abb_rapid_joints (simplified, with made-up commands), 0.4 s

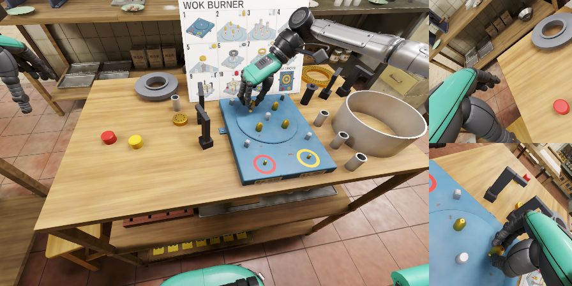R joints 99 44 -96 66 130 -79 -84, 563 -211 69, -1 1 -100, -17 98 1, 9, tips 15 33 124, 23 58 125, 5 58 125, -10 43 56, -22 42 51. L joints 99 72 -78 111 71 -73 41, 542 298 178, 0 0 -100, -100 -1 0, 96, tips 15 12 123, 21 -106 124, 4 -106 125, -13 -107 122, -28 -104 102. Torso joints 220. Base. Head -10 42. Camera 147 -14 424, 62 -13 -78, -17 -99 3
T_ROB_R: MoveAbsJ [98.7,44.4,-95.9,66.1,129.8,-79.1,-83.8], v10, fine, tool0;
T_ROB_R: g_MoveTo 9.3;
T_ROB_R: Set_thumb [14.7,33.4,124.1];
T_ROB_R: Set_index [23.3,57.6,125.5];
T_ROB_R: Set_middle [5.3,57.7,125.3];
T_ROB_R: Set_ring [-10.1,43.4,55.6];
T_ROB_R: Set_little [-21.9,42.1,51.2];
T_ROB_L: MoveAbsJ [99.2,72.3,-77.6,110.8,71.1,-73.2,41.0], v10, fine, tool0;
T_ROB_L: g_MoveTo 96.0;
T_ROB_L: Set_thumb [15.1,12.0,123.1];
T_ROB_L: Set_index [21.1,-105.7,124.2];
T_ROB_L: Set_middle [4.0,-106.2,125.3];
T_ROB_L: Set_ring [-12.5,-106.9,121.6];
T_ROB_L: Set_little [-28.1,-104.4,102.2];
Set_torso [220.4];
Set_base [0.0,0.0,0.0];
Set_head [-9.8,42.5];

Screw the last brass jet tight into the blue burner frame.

T_ROB_R: MoveAbsJ [97.5,44.2,-95.8,65.6,129.5,-78.4,-84.5], v30, fine, tool0;
T_ROB_R: g_MoveTo 0.0;
T_ROB_R: Set_thumb [14.7,53.4,117.1];
T_ROB_R: Set_index [21.3,45.6,120.5];
T_ROB_R: Set_middle [5.7,48.1,120.8];
T_ROB_R: Set_ring [-10.4,42.8,55.7];
T_ROB_R: Set_little [-21.4,41.9,51.4];
Set_base [-0.1,0.0,0.0];
